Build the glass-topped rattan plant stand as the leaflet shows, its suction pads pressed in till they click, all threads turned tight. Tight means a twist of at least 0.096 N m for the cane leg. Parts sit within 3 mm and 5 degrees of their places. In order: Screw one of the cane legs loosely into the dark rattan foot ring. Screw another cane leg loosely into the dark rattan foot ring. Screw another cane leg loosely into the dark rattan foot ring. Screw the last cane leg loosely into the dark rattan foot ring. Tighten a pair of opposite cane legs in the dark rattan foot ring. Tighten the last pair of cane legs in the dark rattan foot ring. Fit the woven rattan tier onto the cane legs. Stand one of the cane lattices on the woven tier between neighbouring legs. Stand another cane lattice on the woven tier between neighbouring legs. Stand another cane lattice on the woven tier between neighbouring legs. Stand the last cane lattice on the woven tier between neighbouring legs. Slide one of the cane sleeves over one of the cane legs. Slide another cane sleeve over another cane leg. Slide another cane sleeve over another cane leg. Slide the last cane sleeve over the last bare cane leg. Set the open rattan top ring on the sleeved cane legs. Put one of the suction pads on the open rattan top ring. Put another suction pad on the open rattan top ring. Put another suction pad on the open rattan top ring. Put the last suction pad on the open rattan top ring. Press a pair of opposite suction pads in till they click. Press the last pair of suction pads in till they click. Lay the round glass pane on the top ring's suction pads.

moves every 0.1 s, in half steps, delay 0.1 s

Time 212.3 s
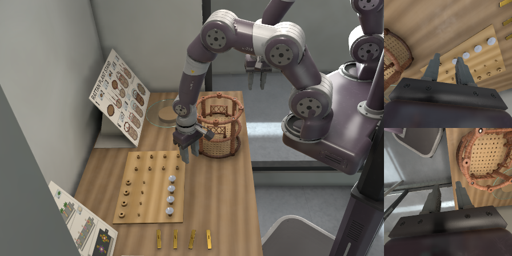C540 R553686534499600499400499494035e594570522 L476720467501600500425501434041e503603458

R630480573503468496497 L427594515501530504500
R630480573503468496500 L448568510501522504500
R630480573503468496500 L467540505501514504500
R627480570503468496500 L485516504
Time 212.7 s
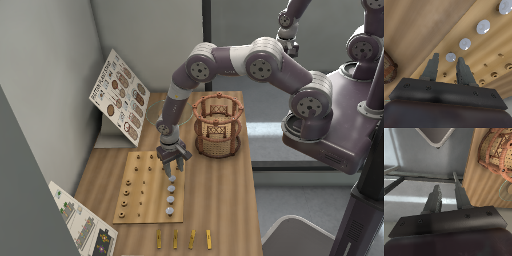C540 R575682547499600499404498474032e606565525 L464736469501600500414501448041e497618459

R614482562503472496500 L496504501499502504500
R586486548503478496500
R554492531503486496497
R528496515
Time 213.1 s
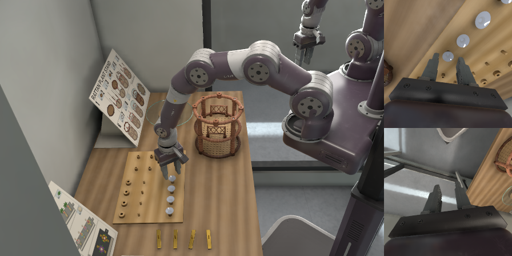C540 R599679560498600499411498454030e619563527 L462739470499600500413499451041e496621459

R512498504501498496500
hold
hold
hold
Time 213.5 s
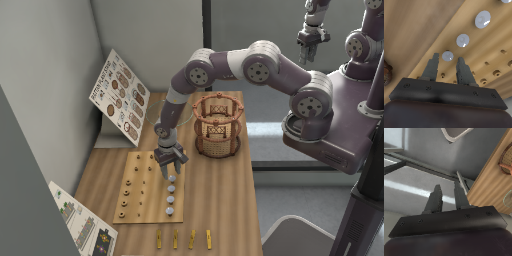C540 R601678561500600499412499453029e619563527 L462739470499600500413499451041e496621459

hold
L502514500
L502528500
L500534500
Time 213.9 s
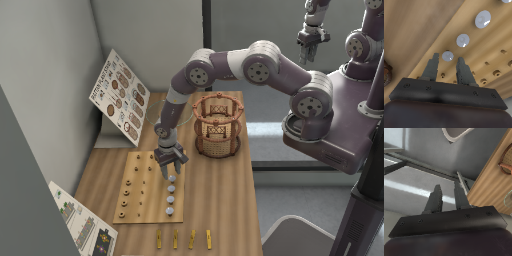C540 R601678561500600499412499453029e619563527 L462740470499600500413499451041e496622460

L500528500500500500500
L502516500
L504504499500500500460
L502498498
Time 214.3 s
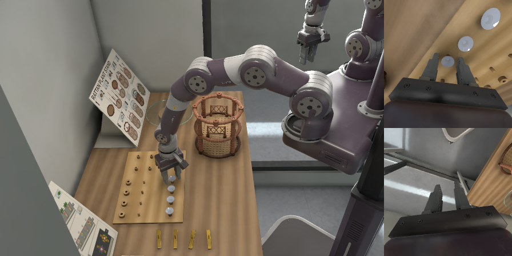C540 R601678561500600499412500453029e619563527 L462746470500600500413499451041e495628460

hold
hold
L502496500
L502484500
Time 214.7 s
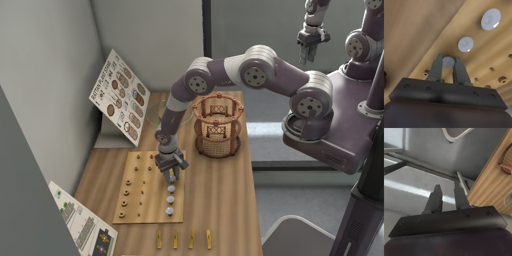C540 R601678561500600499412500453029e619563527 L462746470500600500413499451026e495628460

L500464500
L500436500
L502414500
L505402505
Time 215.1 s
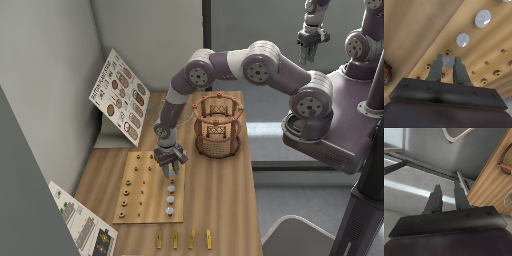C540 R601678561500600499412500453029e619563527 L461737470499600500413499451026e496622460

L508396513
L515398533
L522402554
L528414577
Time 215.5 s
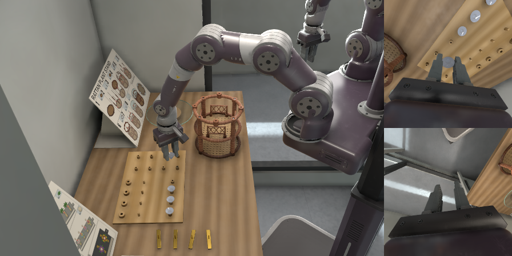C540 R601678561500600499412500453029e619563527 L464714476499600500413499451026e504600462

L535430597
L543446612
L548456621
L554460620
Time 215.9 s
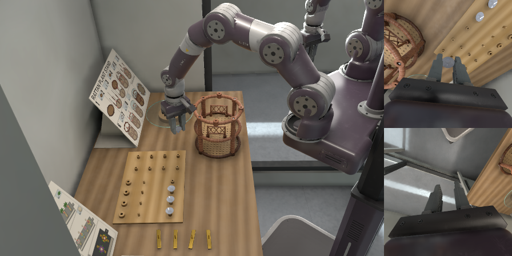C540 R601678561500600499412500453029e619563527 L471703495499600499413499451026e510594470

L561462617
L569460614
L576462609
L583462606
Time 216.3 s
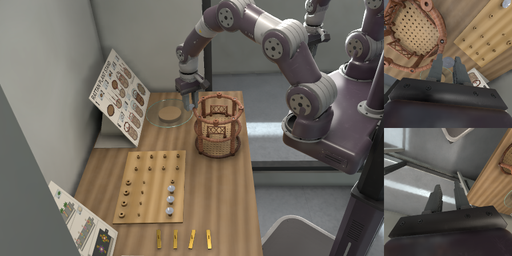C540 R601679561500600499412500453029e619563527 L484695519499600499413499451026e520592481

L587462603
L588464595502502500500
L585470588
L572494572502500498500
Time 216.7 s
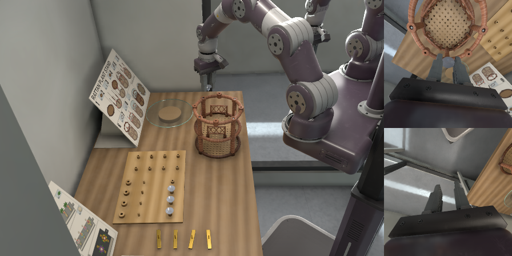C540 R601679561500600499412500453029e619563527 L504687542498600500413498451026e534590492

L552520553
L530536531
L512536512
L504522501
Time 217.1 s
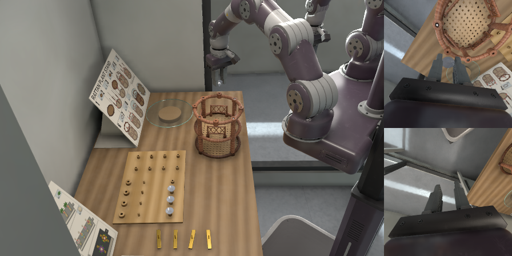C540 R601679562500600499412499453029e619563527 L511692549499600500413500451026e537595498

hold
hold
hold
L498510498
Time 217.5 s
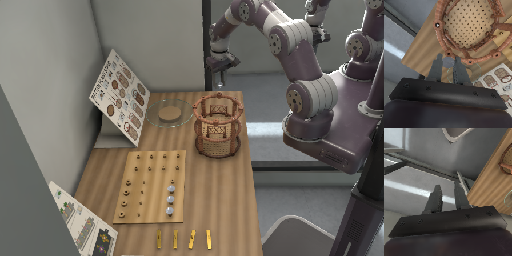C540 R601679561500600499412499453029e619563527 L512693549499600501413500451026e537596498

L497520495
L499526496
L501524496500500500500
L500522498
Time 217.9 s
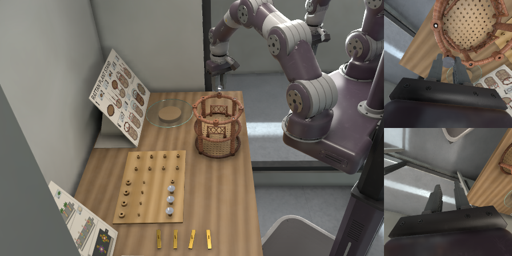C540 R601679561500600499412499453029e619563527 L511698549499600500413500451026e536598499

L500516498
L500510498
hold
hold
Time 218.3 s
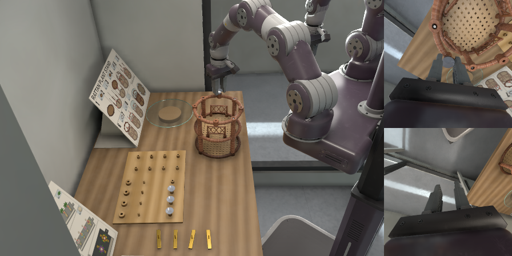C540 R601679561500600499412499453029e619563527 L511701549499600501413500451026e536601500

hold
L500498498500500500516
hold
hold
hold
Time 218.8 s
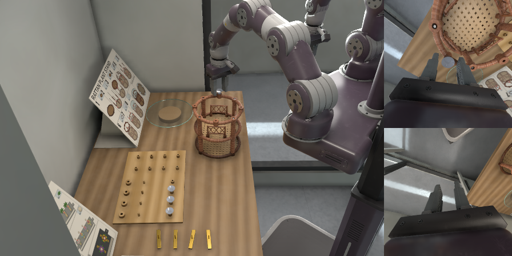C540 R601679561500600499412499453029e619563527 L511701549499600500413500451042e536601500

L501490496
L501476496
L495454491
L485434479
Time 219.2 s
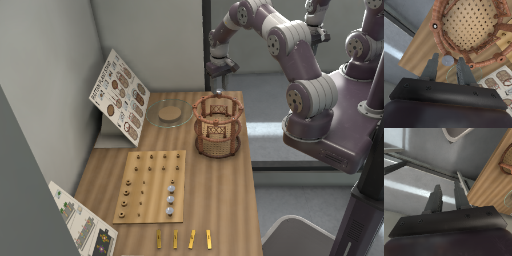C540 R601679561500600499412499453029e619563527 L511697549499600501413500451042e536597498

L468440457
L448470429
L431502410
L421520399
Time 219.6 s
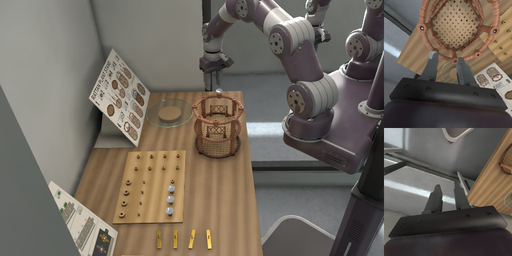C540 R601679561500600499412499453029e619563527 L501690536499600501413500451042e531590490

L421532395
L424534391
L429536388
L433534382
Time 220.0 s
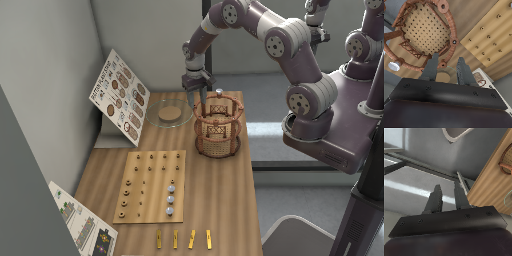C540 R601679561500600499412499453029e619563527 L486696518500600501413500451042e523590483

L440534379
L444534378
L451536375
L457536374
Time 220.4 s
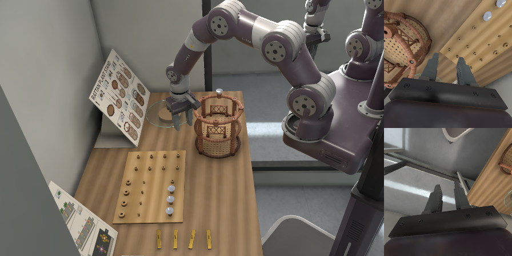C540 R601678561500600499412499453029e619563527 L473703493500600501413500451042e513592471

L463540375
L468548384
L472564396
L476580417
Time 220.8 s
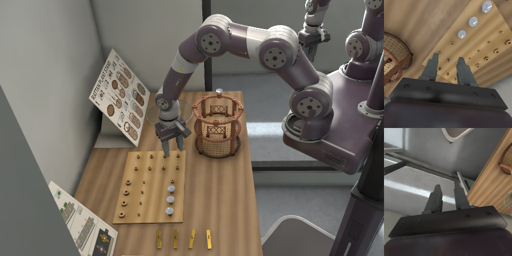C540 R601678561500600499412499453029e619563527 L464714466500600501413500451042e502600455

L483592441
L491598464
L497586481
L499562492
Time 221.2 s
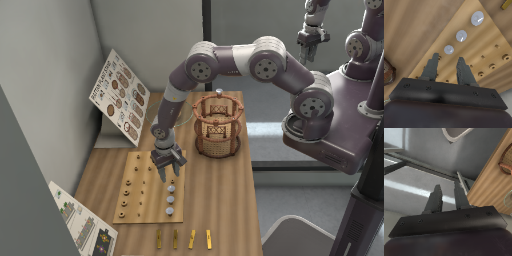C540 R601678561500600499412499453029e619563527 L461734458500600500413500451042e496616451

L502536498
L502514500
hold
hold
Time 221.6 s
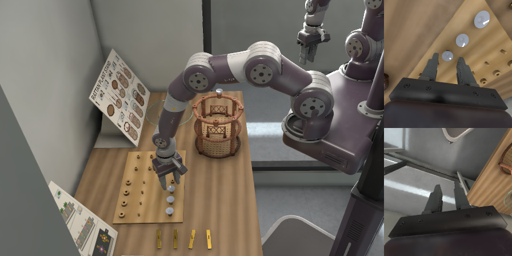C540 R601678561500600499412500453029e619563527 L461738457499600500413499451042e495620451

hold
hold
hold
L504498501
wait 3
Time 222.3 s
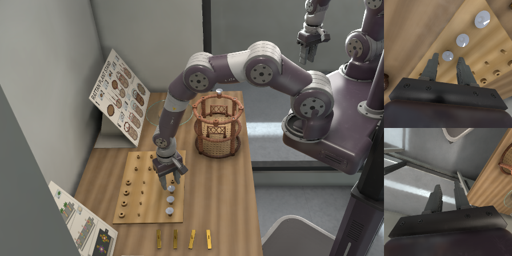C540 R601678561500600499412500453029e619563527 L462738457499600500413499451042e495620451

L502514500
L502530500
L502534500
L500528500
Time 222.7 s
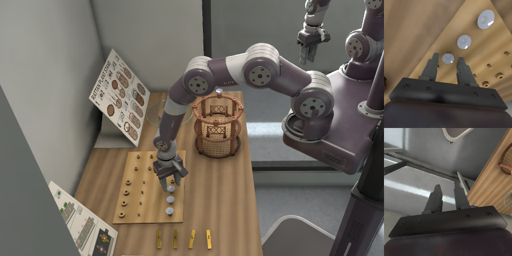C540 R601678561500600499412499453029e619563527 L462743457500600500413500451042e494623451

L500516500
L502504500500500500460
L502498500500500500460
L502498500500500502469
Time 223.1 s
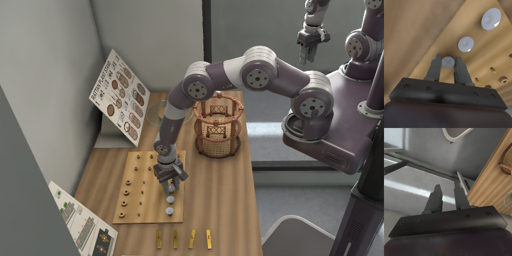C540 R601678561500600499412500453029e619563527 L462746458500600500413500451027e494627451

hold
L500494500
L502482498
L504462501
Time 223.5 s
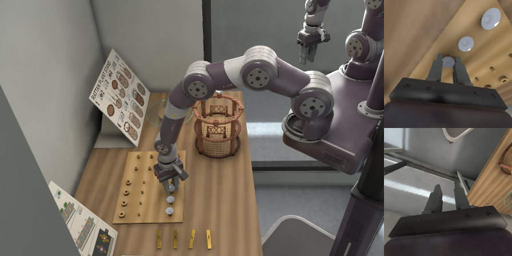C540 R601678561500600499412500453029e619563527 L461745458499600500413499451026e494626451

L511432506
L520410511
L539400522
L559402536
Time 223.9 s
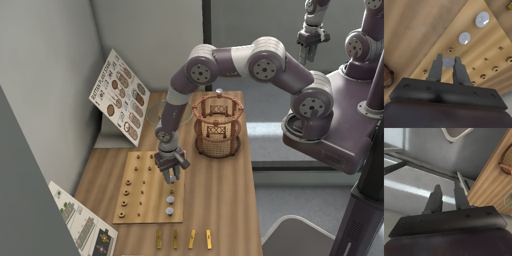C540 R601678561500600499412500453029e619563527 L465728460498600500413498451026e499609453

L583416549
L598430560
L605438569
L608442574
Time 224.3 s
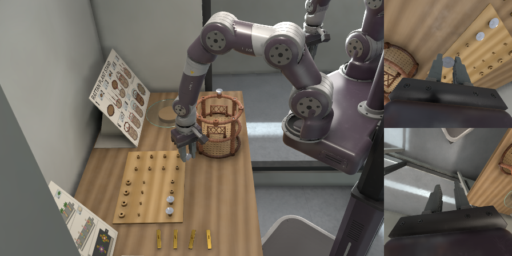C540 R601679561500600499412500453029e619563528 L484713472497600500413498451026e512592461

L605446577
L602446583
L597446590
L591446593
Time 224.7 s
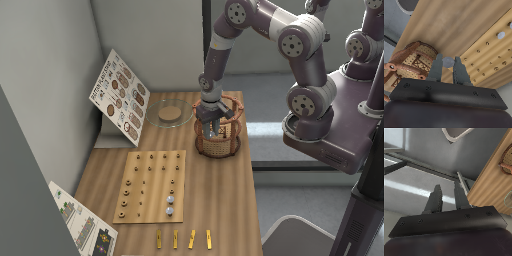C540 R601679561500600499412500453029e619563528 L502703486498600499413498451026e524583468

L586446600
L579446603
L575446605
L571452600
